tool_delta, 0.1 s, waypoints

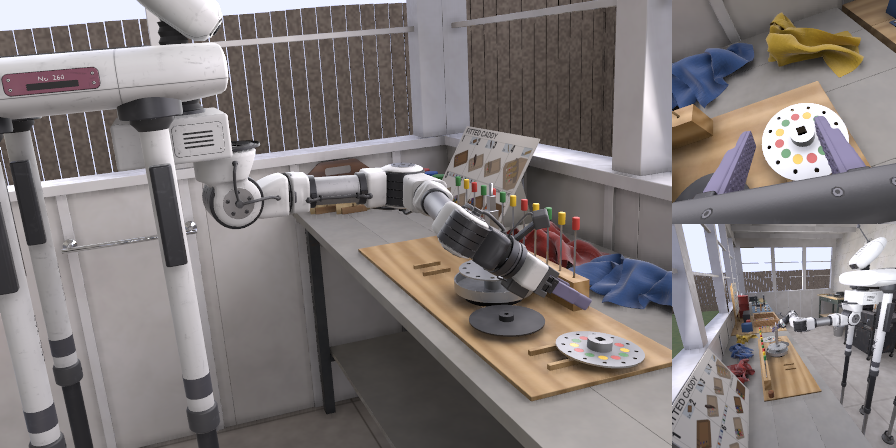R 360 420 989, 81 57 11, 13 0 -99, 63. Base. Camera 1376, -2 26 97, 100 8 0

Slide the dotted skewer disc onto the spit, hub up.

R512523520500500500500 B500501500
